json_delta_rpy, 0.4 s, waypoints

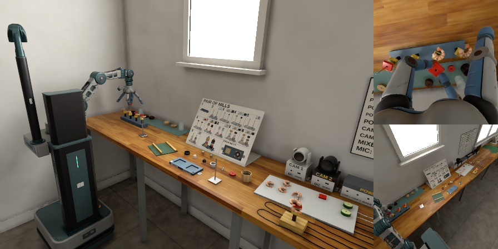R 70 -644 1032, 0 0 -100, 57 -82 0, 28, tips 0 -23 157, 116 0 145, 0 24 156, -111 0 148. Base. Camera -1704 564 1558, 63 -70 -33, -74 -67 2

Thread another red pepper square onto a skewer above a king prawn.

{"arm": {"position": {"x": 3.2, "y": 0.3, "z": -25.7}, "rotation": {"roll": -0.1, "pitch": -0.1, "yaw": 0.0}, "grip": 0.08, "thumb": {"thumb_x": 0.0, "thumb_y": 1.5, "thumb_z": -1.1}, "index": {"index_x": 0.3, "index_y": 0.0, "index_z": -0.2}, "middle": {"middle_x": 0.0, "middle_y": -2.8, "middle_z": -1.2}, "ring": {"ring_x": -0.1, "ring_y": 0.0, "ring_z": -0.1}}}
